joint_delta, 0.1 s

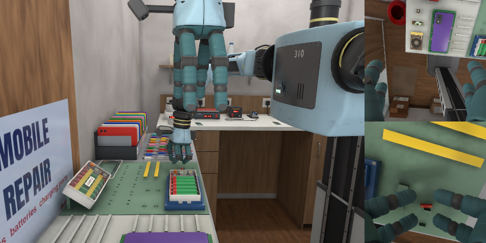R joints 94 68 -120 127 -111 64 -37, 376 -244 22, 10 2 -99, 19 -98 0, 18, tips 19 -17 109, 19 17 109, -19 17 109, -19 -17 109. L joints 119 62 -93 112 -68 106 -37, 402 250 314, 0 0 -100, 0 -100 0, 112, tips 19 66 131, 19 -66 131, -19 -66 131, -19 66 131. Torso joints 782. Base. Camera 467 617 351, -12 -97 -20, -99 12 1

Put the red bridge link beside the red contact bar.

R487490496490487494522500t500499500i500500500m500500500r500500500 B500500500
